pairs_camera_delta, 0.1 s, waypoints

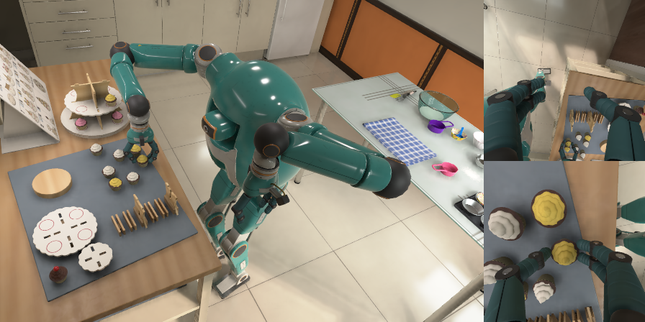R -366 -9 1311, -14 72 68, 93 -14 33, 39, tips 0 -29 146, 12 26 146, -12 27 146. L 28 127 885, -13 72 68, -80 33 -51, 60, tips 0 39 145, 12 -38 146, -12 -37 146. Base. Camera 981, 13 -72 -69

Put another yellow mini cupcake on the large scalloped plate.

R: position x=-6 y=-29 z=-14 rotation rx=+0.0 ry=-0.4 rz=-0.1 grip=-4 thumb thumb_x=+0 thumb_y=+2 thumb_z=+0 index index_x=+0 index_y=-1 index_z=+0 middle middle_x=+0 middle_y=-2 middle_z=+0 | L: position x=+0 y=+0 z=-1 grip=-1 thumb thumb_x=+0 thumb_y=+0 thumb_z=+0 index index_x=+0 index_y=-1 index_z=+0 middle middle_x=+0 middle_y=+0 middle_z=+0 | base forward=+0 left=+0 turn_left=+0.0
